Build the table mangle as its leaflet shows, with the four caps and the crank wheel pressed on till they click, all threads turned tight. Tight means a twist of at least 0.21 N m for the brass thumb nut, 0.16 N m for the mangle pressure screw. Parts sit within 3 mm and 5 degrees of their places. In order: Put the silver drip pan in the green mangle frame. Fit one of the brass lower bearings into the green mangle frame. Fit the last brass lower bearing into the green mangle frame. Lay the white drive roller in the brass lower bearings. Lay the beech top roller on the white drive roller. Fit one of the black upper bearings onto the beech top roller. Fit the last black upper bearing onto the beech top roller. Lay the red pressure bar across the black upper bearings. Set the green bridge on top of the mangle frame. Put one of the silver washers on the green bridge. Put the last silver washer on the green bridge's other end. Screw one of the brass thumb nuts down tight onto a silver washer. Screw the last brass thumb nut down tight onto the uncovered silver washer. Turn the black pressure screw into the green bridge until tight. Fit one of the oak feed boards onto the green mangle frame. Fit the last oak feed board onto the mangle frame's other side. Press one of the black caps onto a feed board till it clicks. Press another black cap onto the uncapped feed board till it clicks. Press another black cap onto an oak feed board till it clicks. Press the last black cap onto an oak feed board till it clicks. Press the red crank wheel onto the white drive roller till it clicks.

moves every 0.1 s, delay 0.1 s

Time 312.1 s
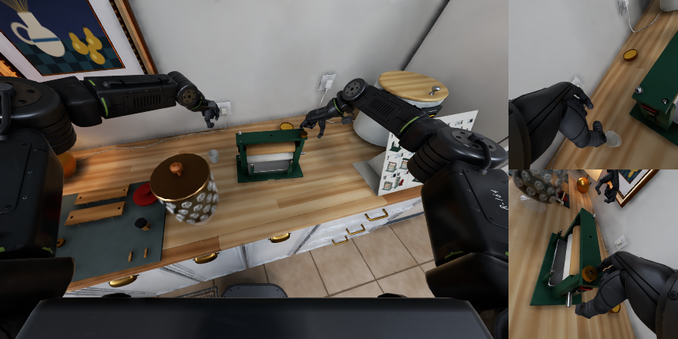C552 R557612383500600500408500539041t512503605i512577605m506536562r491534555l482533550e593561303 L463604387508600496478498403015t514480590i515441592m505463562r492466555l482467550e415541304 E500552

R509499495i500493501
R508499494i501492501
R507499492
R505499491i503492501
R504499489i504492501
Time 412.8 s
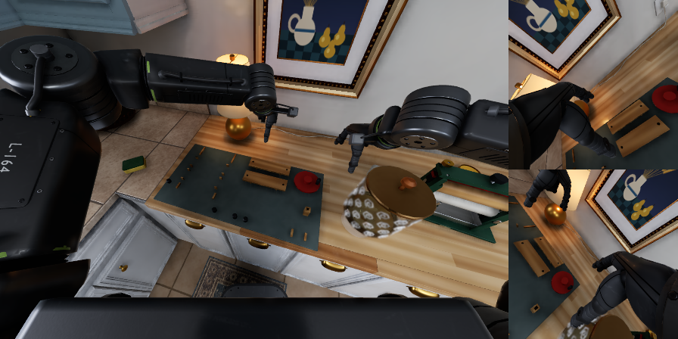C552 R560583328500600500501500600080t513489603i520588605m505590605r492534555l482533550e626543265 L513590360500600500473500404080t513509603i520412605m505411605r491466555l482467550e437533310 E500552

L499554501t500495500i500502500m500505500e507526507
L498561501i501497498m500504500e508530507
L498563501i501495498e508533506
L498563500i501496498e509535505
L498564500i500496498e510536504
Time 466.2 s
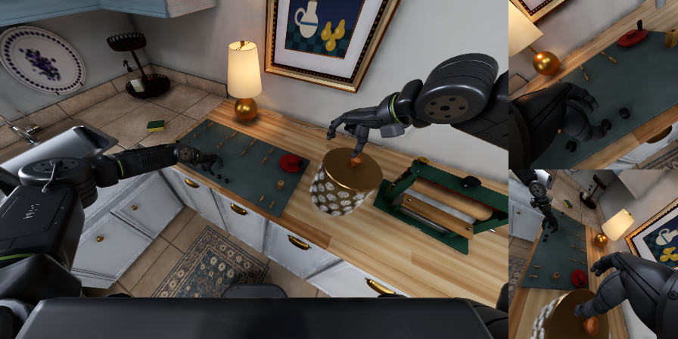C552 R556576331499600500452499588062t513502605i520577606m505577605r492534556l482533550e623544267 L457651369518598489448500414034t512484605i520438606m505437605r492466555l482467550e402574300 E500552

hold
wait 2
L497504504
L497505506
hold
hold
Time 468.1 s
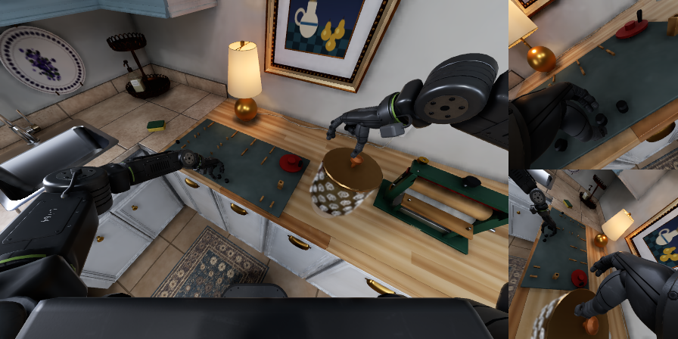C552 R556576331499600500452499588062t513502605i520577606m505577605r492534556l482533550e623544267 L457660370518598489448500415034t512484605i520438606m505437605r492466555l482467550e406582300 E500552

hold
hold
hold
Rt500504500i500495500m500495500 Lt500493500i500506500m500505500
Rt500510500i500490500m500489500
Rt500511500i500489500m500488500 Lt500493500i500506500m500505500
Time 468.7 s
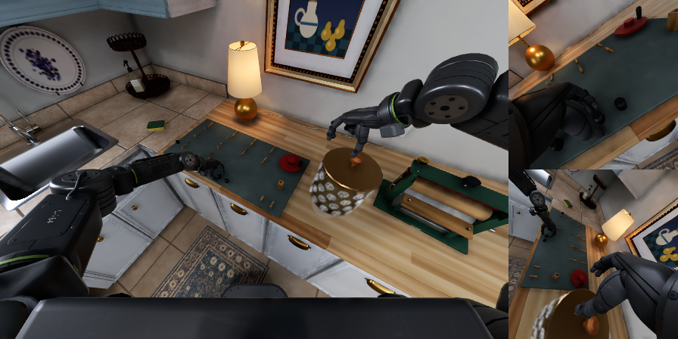C552 R556576331499600500452499588058t513504605i520574606m505574606r492534556l482533550e623544267 L457662370518598489448500415028t512481605i520440606m505439605r492466555l482467550e407583300 E500552

Rt500510500i500491500m500495500 Lt500494500i500506500m500505500
Rt500503500m500495500 Lt500495500i500506500m500505500
Rt500503500 Lt500495500i500506500m500505500
Rt500500499i500498500m500498500 Lt500499500i500502500m500505500
Rt500507499i499496499m500497499r500500499l500500499 Li500501499m500505500
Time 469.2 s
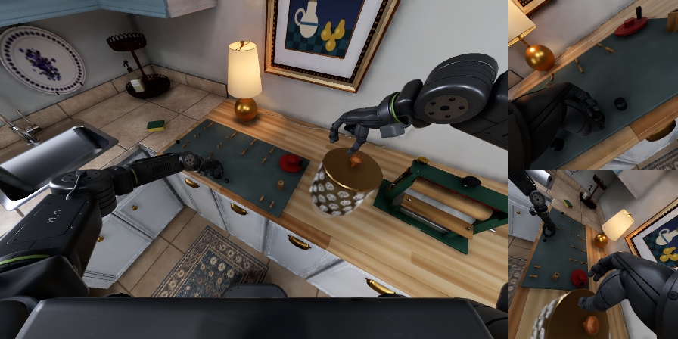C552 R556576331499600500452499588036t513514605i520563606m505563606r492534556l482533550e623544267 L457662370518598489448500415014t512475605i520447606m505447605r492466555l482467550e407583300 E500552

Rt500501500i500499500m500498500r500500499l501500500 Lm500505500
Rt500501500i500501500m500499500r500500501 Lt500496499i500503499m500501499
Rm500501500r500500501 Lt501489497i499506499m500502498
Lt502484495i499508498m499505497r500500497l501500498
Lt502483494i499509497m499506497
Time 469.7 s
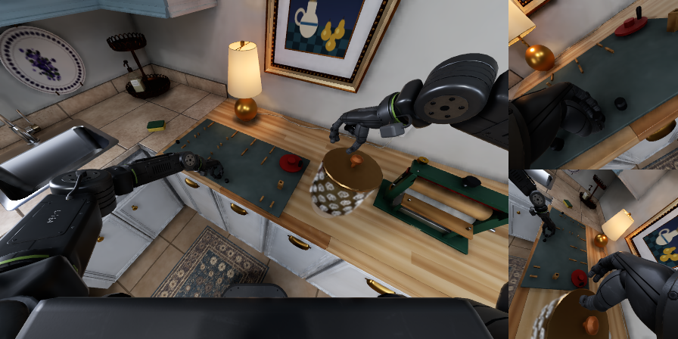C552 R556576331499600500452499588033t513517604i520562605m505562605r492534556l483533550e623544267 L457662370518598489448500415012t512474605i520448606m506450605r492466555l482467550e407583300 E500552

Lt502484495
Li498510497r500500498l501500498
Lt502486496m500506498r500500498
Lr500500498l500500498
hold
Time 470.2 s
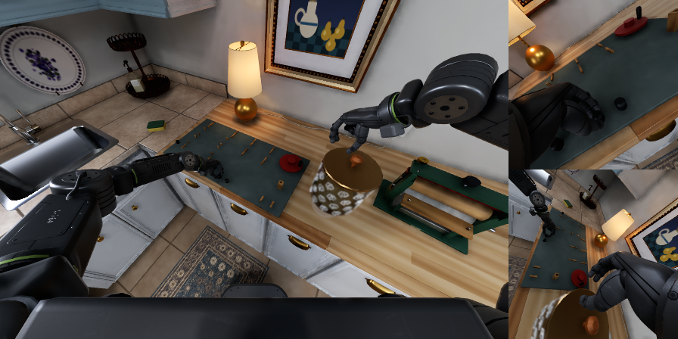C552 R556576331499600500452499588033t513516604i520563605m505563605r492534556l483533550e623544267 L457662370518598489448500415010t512473604i521448606m505450605r492466551l483467546e407583300 E500552

R493506504 Lt502485495r500500498l500500498
R484514507
R473524511
R462533515 Lt503484494i498511496m500506497r500499498l500499499
R455538518
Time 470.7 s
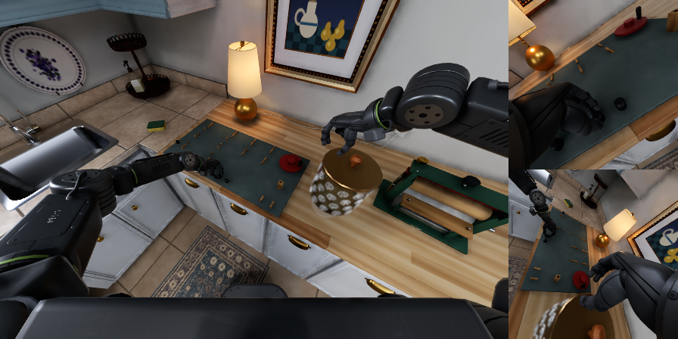C552 R551580333499600500452500588034t513516604i520563605m505563605r492534556l483533550e621543271 L457662370517598489448500415010t512473604i521448606m505451605r492466549l482467544e407583300 E500552

R451541519 Ll500499499
R450542519 Lt503483494i497511496r500499499l500499499
R451542519e474510536
R451542519e473510534
R451543519
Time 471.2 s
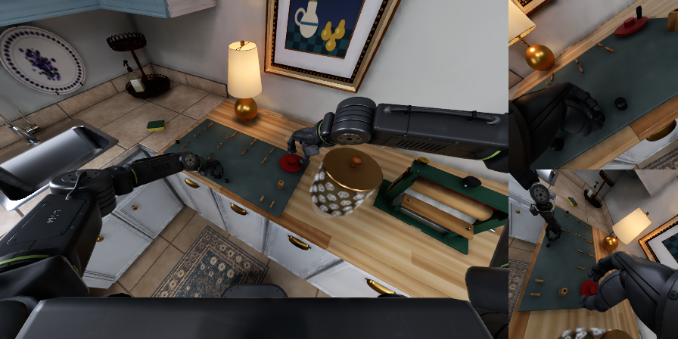C552 R531597340500600500452500588034t513516604i520563605m505563605r492534556l483533550e610545290 L458662370518598489448500415010t512473604i520448606m505451605r492465547l482465543e407583299 E500552

R450543519 L498500504
R450543519 L498496504
R451542519 L498489504e495481505
R451542519 L498479503
R451542519501500500500 L499466503
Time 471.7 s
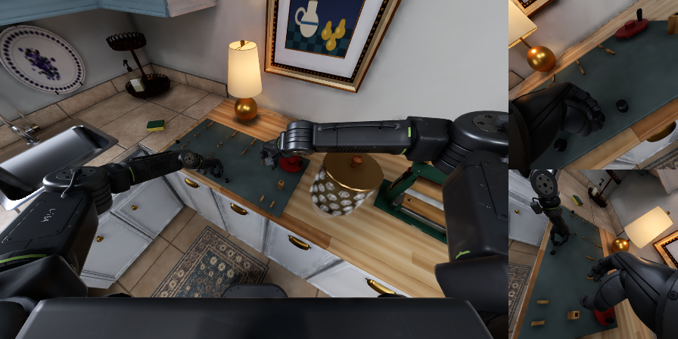C552 R511614347500600499452500588034t513516604i520563605m505563605r492534556l483533550e592553306 L458658370518598490448500415010t512472604i520448606m505451605r492465547l482465543e406581300 E500552

R451543520 L500454503
R451543520e458526514 L502445503500501501500
R451543520 L502441502
R451543519 L503438502500501501500e489454501
R451543520501500500500 L503438501500501501500e489456497
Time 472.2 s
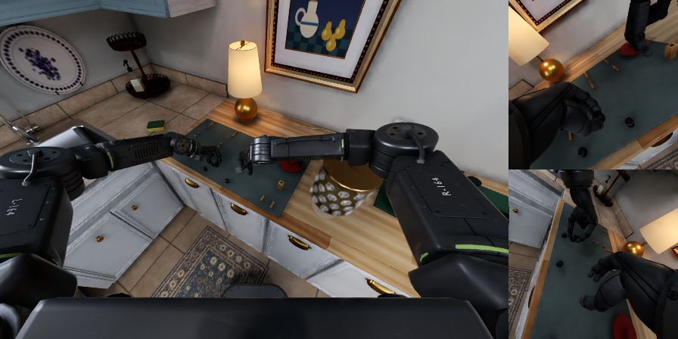C552 R491631355500600499452500588034t513516604i520563605m505563605r492534556l483533550e571564315 L459638370516598490448500415010t512472604i520448606m505451605r492465547l482465543e400567300 E500552

R452542519 L503439501e492458498
R453540519 L504441501500501501500e494464497
R458536517 L503448502e496471497
R466529515 L502458502e499476499
R477521511 L501473502
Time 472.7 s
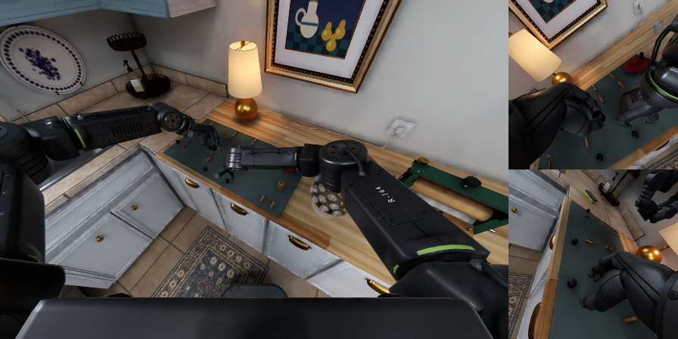C552 R472647361500600499452501588034t513516604i520563605m505563605r492534556l483533550e547576314 L461613369515598491447500415010t512472604i520448606m505451605r492465547l482465543e396553298 E500552

L500486502500500500500
hold
hold
Lt503484495i498512496r499499499
hold
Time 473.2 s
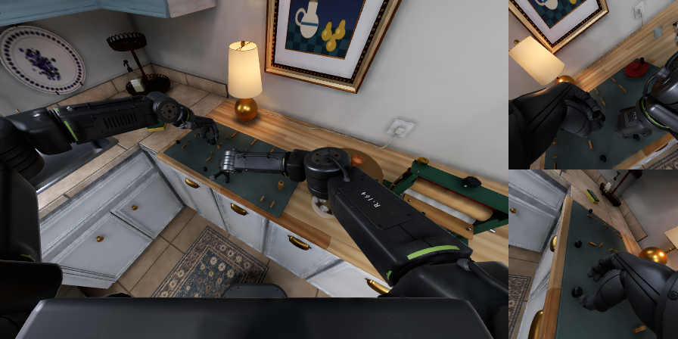C552 R468651363500600500452500588034t513516604i520563605m505563605r492534556l483533550e540579312 L461607369515599491447500415010t512473604i520448606m505451605r492465547l482465543e396549298 E500552

R497503503
R497509504e508506499
R498516505e506515496
R499522506e505520493
R499525505e504522491
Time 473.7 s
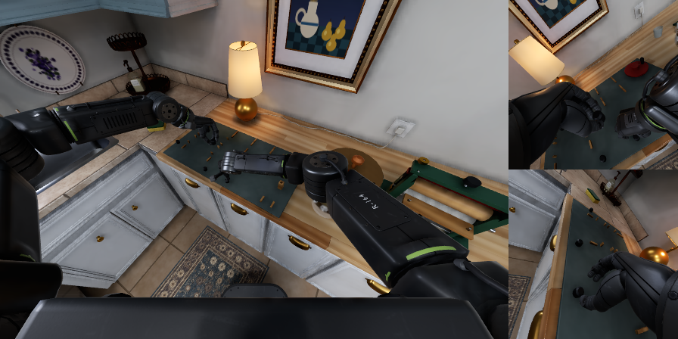C552 R468654363500600500452500588034t513516604i520563605m505563605r492534556l483533550e539581312 L461607369515599491447500415010t512473604i521448606m505451605r491464547l482465543e396549298 E500552

R498525505e502522490
R498523505e502520490
R498517504e504514494 Li497513495
hold
hold
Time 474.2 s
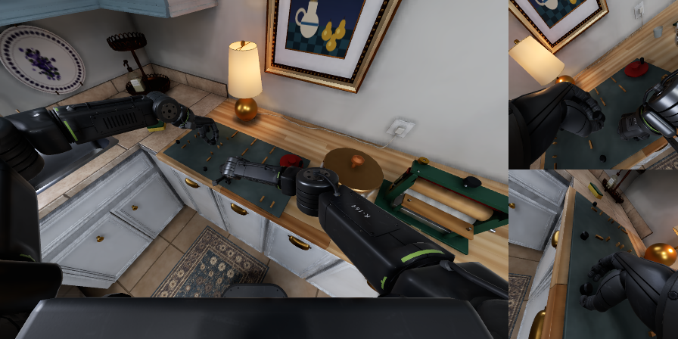C552 R468661364500600500452500588034t513516604i520563605m505563605r492534556l483533550e535590307 L461607369515599491447500415010t512473604i520448606m505451605r491464547l482465543e396549298 E500552

hold
hold
Rt500502500i500497500m500497500 L496505498500497500500
Rt500505500i500495500m500495500 L492509492500493500500
Ri500495500 L488513485500489500500
